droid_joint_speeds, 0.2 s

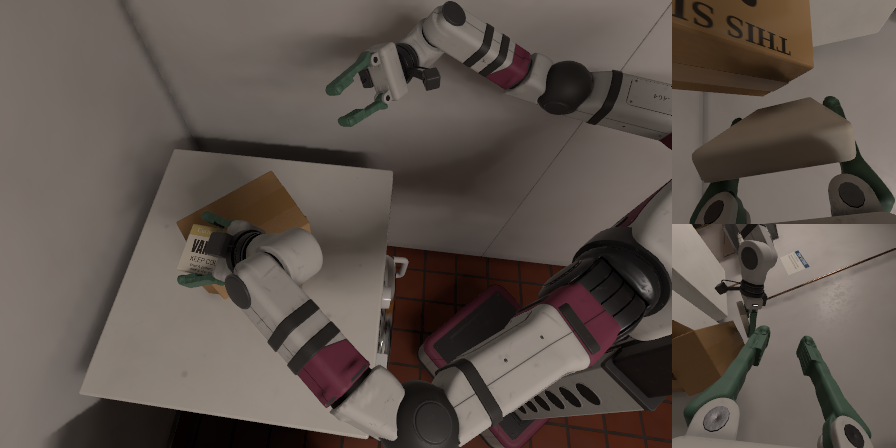R joints 91 -13 35 100 -61 61, 503 288 1223, -18 98 12, 57 0 82, 36. L joints 6 100 82 -109 47 -134, 491 587 1104, 72 42 -56, -60 78 -17, 91. Torso joints 724. Camera 141 561 1700, 38 -26 -89, -60 -80 -3

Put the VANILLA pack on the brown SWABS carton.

[-0.03, 0.00, 0.05, -0.03, 0.00, 0.03, 0.64, 0.03, -0.18, 0.38, -0.54, -0.39, 0.00, 0.16, 0.000]
